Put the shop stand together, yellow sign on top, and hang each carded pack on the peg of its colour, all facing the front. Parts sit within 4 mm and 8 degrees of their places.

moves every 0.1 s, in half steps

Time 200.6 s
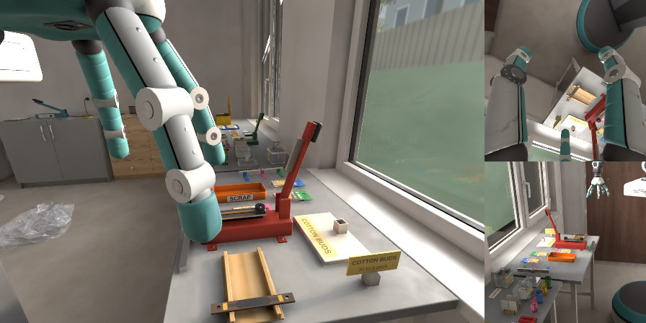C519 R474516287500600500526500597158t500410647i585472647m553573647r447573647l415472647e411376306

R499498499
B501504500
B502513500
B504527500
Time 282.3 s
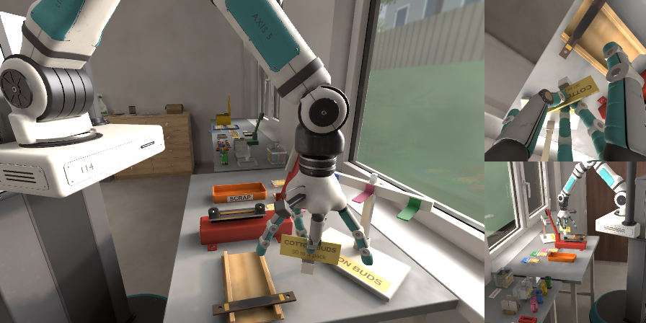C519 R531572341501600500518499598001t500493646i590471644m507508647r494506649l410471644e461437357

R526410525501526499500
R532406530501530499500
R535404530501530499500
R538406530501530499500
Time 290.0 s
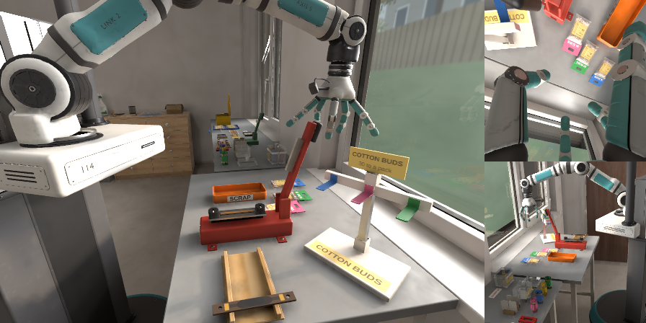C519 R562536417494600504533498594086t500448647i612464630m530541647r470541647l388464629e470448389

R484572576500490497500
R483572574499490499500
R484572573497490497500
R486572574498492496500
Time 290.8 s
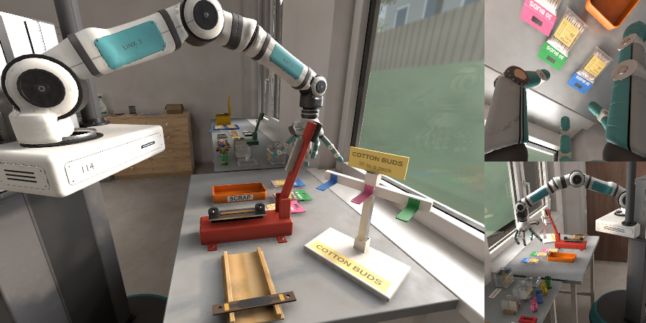C519 R557568450498600500520500598087t500448647i612464630m530542647r470542647l388464629e474465408

R481568562500492497500
R483562547501494496500
R488550527
R493534513
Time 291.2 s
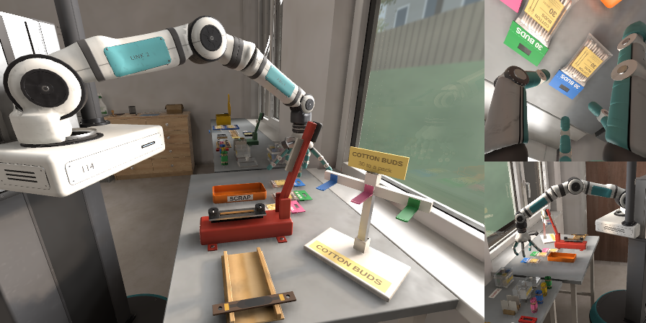C519 R554582461500600500516500599087t500448647i612464630m530542647r470542647l388464629e474474414

R497518503
R499504499
hold
hold
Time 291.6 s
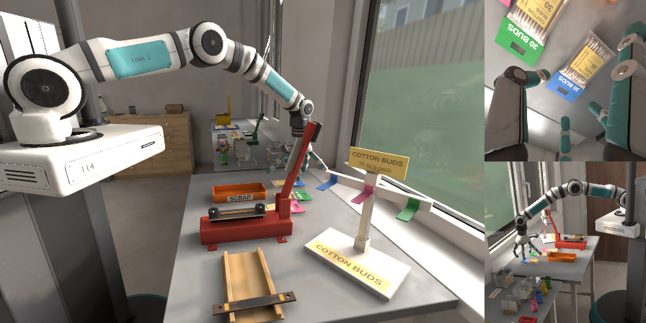C519 R554585461500600500516500599087t500448647i612464630m530542647r470542647l388464629e475476415

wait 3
R499496499
hold
hold
R497510500500498500500
R497524500
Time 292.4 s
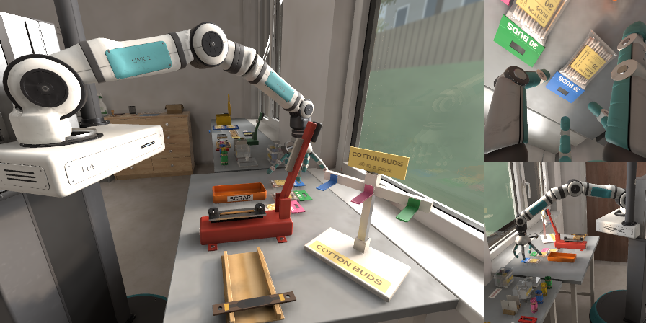C519 R554586462500600500515500599087t500448647i612464630m530542647r470542647l388464629e475477415

R499532499
R500530500
R499524499
R497516500t500502500i501500499m499499500r501499500
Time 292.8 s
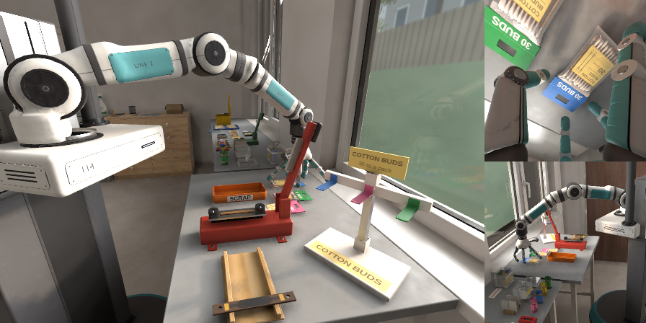C519 R554593462500600500515500599087t500448647i612464630m530542647r470542647l388464629e476482416

R499512499500498500500t500505500m497496500r503496500
R499510499t500509500m495493500r505493500
R499504499t500510500m494491500r506491500
Rt500511500m493490500r507490500
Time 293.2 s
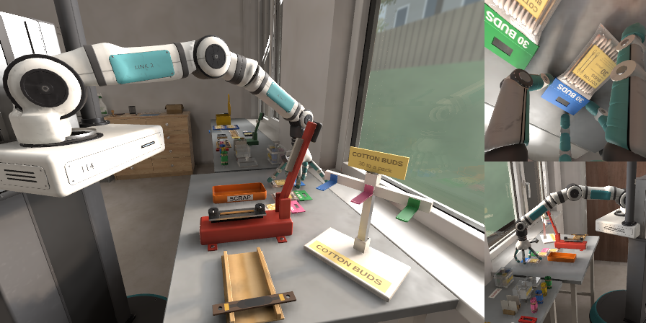C519 R554594462500600500514500599072t500456647i611464631m527537647r475535647l388464629e476484416

Rt500501500m499499500r500500499
Rt500503498i499500501m498497499r499501499l504501503
Rt500502498i497501503l505502505
Rt500507499i495501504m496493499r502497500l505502505
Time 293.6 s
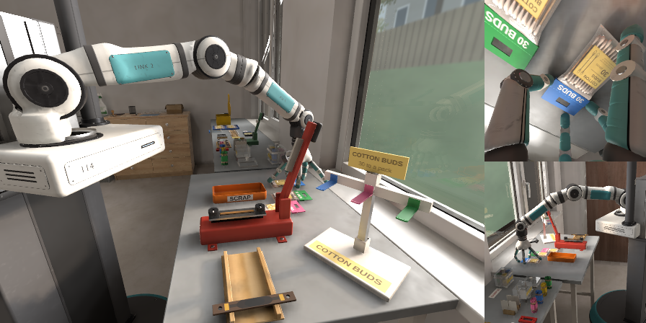C519 R554594462500600500514500599071t500457646i609465633m527537646r475534646l391465632e476484416

Rl506502505
Rt500506499i497501503l506502505
Ri496501503l505502504
Ri497501502l505501503
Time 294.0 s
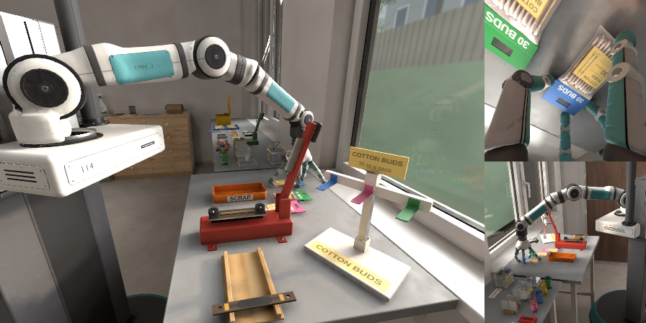C519 R554594462500600500514500599068t500459647i605466636m527537647r477531646l397467638e476484416

hold
hold
Rl503501502
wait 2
R497488497
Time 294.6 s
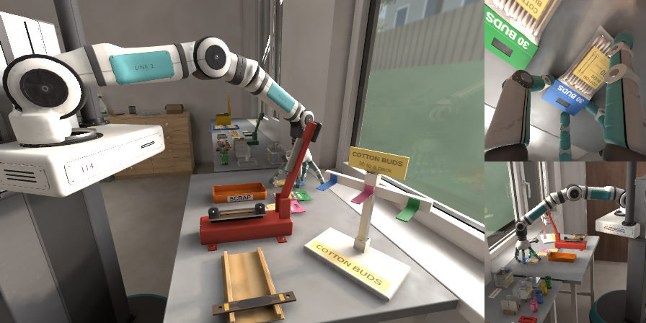C519 R554594462499600500514500599068t500459647i604466637m526538647r477531646l402468641e476484416

R498470493500500497500
R502450477504498490500
R506436459508496486500
R505430439511492480500
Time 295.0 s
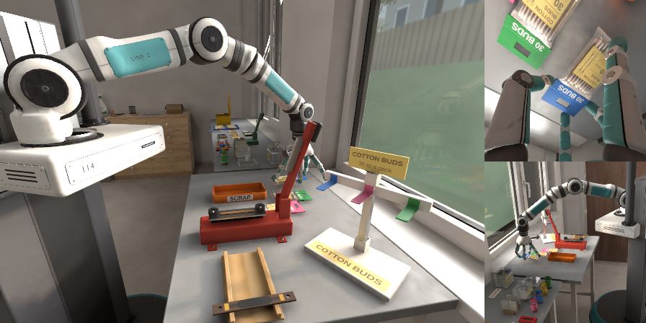C519 R555585457505600503513496599068t500459647i599468640m526538647r477531646l403468641e475472412

R502434425513490474500
R497434418515490470500
R496434417515492470500
R496438425512494473500
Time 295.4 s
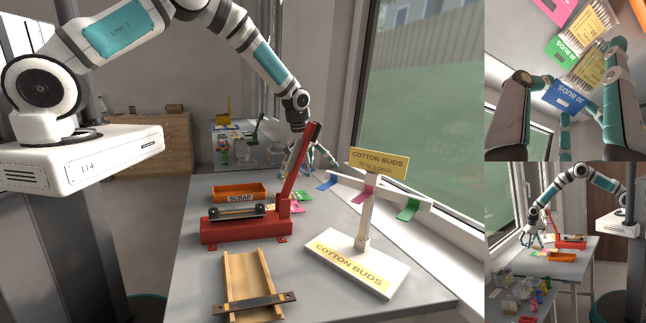C519 R556571441525596515503484599067t500459647i599468640m526538647r477531646l403468641e467448400

R496448436508496477500
R496462455505496483500
R496474469502498489500
R498486485501500493500
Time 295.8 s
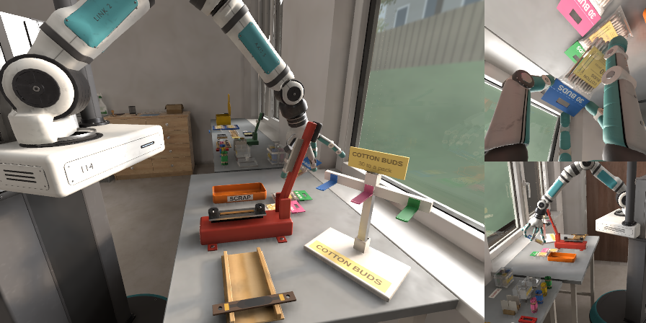C519 R556563431538590520498479598067t500459647i599468640m526538647r477531646l403468641e460438393

R498494493500500497500
hold
hold
R497498500 B499500500
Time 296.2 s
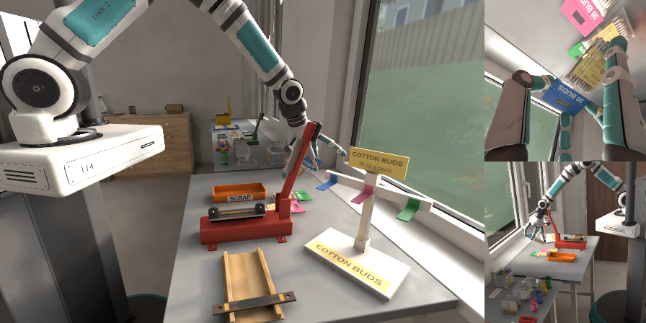C519 R556562430539590520498479598067t500459647i599468640m526538647r477531646l403468641e460438392

B492498500
B478495500
B462493500
B453491499
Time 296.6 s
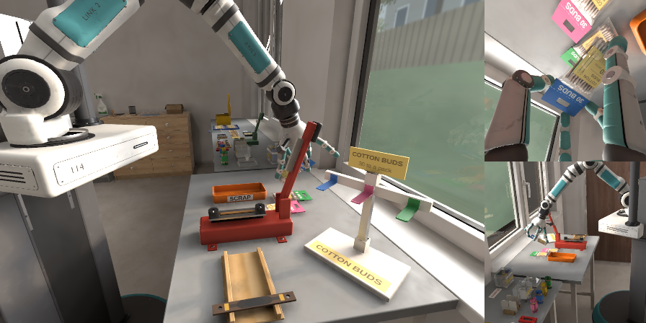C519 R548563431538590520498479598067t500459647i599468640m526538647r477531646l403468641e451437393

B453491499
B462492500
B476495500
hold
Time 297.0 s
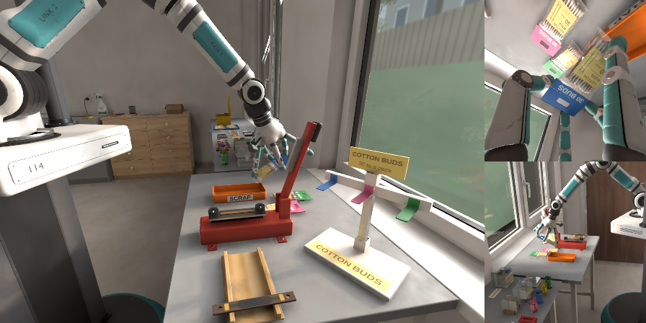C519 R530562432539590520498479598067t500459647i599468640m526538647r477531646l403468641e434438394

hold
hold
hold
hold
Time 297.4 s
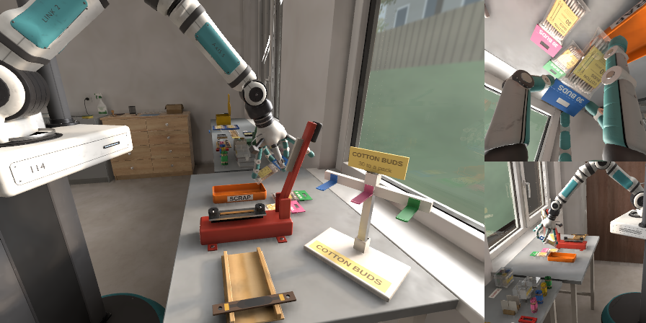C519 R531563432539590520498479598067t500459647i599468640m526538647r477531646l403468641e435438394

hold
hold
hold
R490490488498500493500
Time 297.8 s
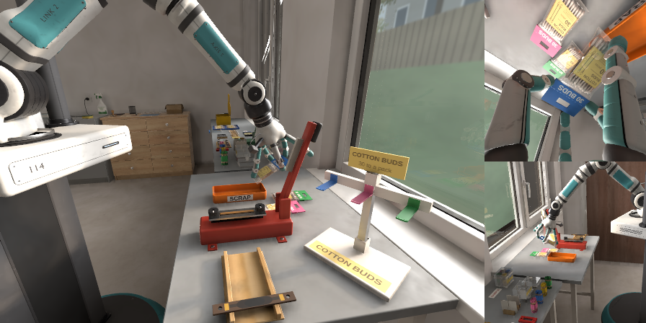C519 R531562432539590520498479598067t500459647i599468640m526538647r477531646l403468641e434438394

R478480477497500486500
R471468467497500483500
R469466460496498480500
R469464454496498477500
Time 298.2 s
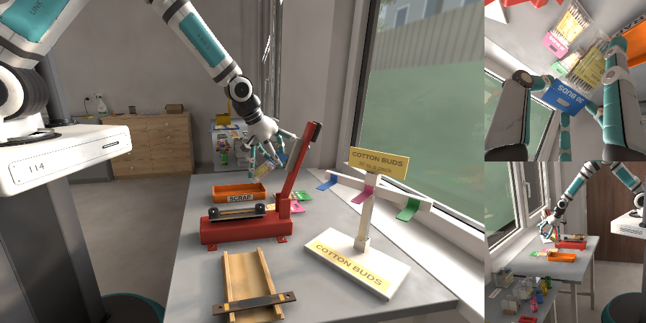C519 R526557425549585518495482598067t500459647i599468640m526538647r477531646l403468641e427431391

R461454442499496472500
R455444428500492467500
R456448424502490469500
R464460428506488473500
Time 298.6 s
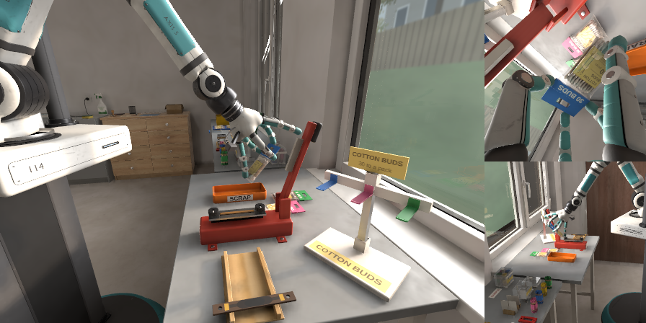C519 R518546412566572521486484598067t500459647i599468640m526538647r477531646l403468641e414422383

R472470427509488473500
R480478413512486473500
R492488397516484471500
R509502391519482471500
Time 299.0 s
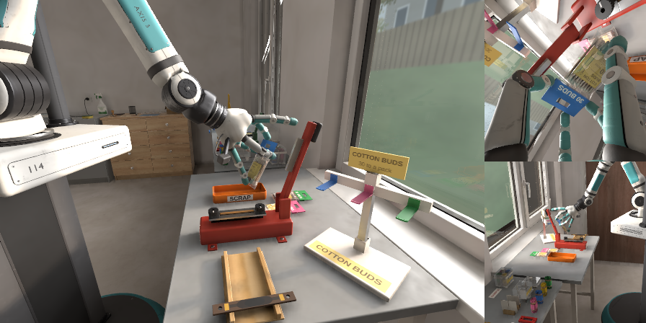C519 R514541393576555534472480594067t500459647i599468640m526538647r477531646l403468641e413420372

R529514396520482472500
R546524404523484472500
R555534412523486472500
R552546420522486474500
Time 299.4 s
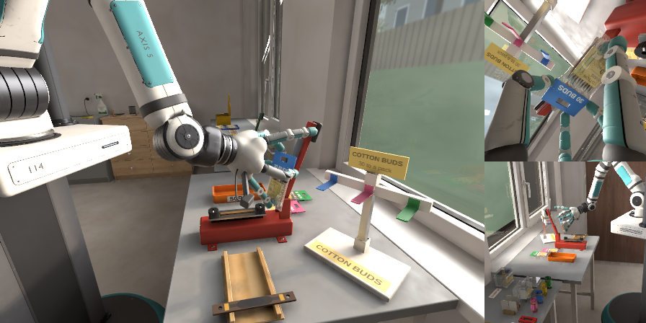C519 R523546373580532551456472586067t500459647i599468640m526538647r477531646l403468641e431434355

R547552429519488474500
R539556441518490475500
R534554455516490480500
R529536481511494485500
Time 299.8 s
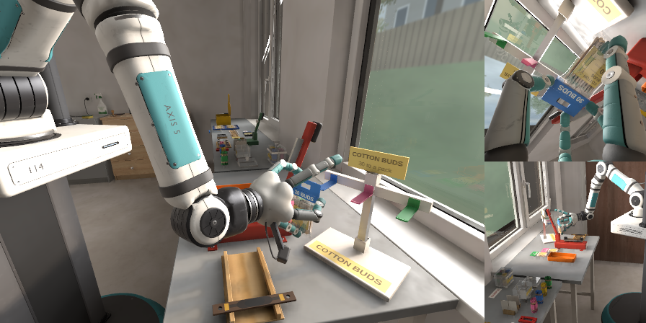C519 R533557360578511562443470577067t500459647i599468640m526538647r477531646l403468641e446458340

R523514502
R513500509
hold
hold
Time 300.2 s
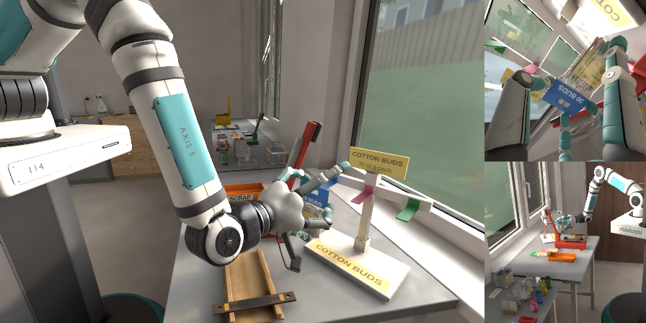C519 R536559361578507562442470576067t500459647i599468640m526538647r477531646l403468641e448462340

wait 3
R499498501
hold
R499498501
hold
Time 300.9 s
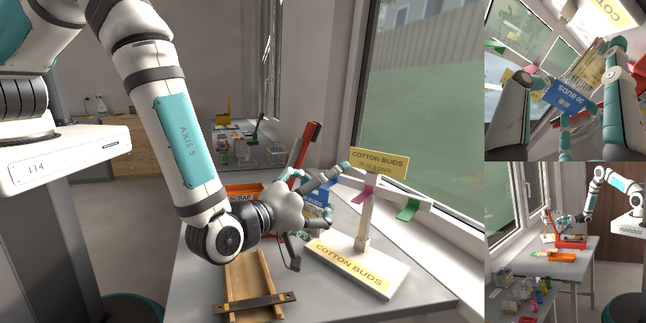C519 R536559361578508562442470576067t500459647i599468640m526538647r477531646l403468641e448462340

hold
R503496503500498500500
R510496507499498499500
R513496509
R510496510
